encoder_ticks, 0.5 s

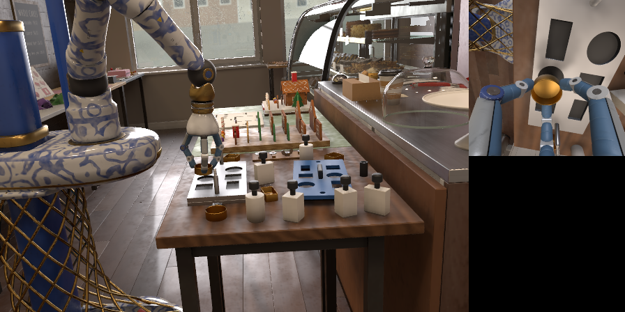R joints -118 -42 -123 131 -53 43 55, 373 -72 65, -8 3 -100, 94 -34 -8, 44, tips 0 -31 146, 26 15 146, -26 15 146. Torso joints 551. Base. Camera 535 -1208 411, -6 96 -27, 100 4 -7
706,1573,653,3535,1439,2543,2670,44,0,-31,146,26,15,146,-26,15,146,551,0,0,2048

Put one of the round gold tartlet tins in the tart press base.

682,1556,634,3534,1422,2531,2692,29,0,-22,143,14,7,142,-14,8,142,551,0,0,2048
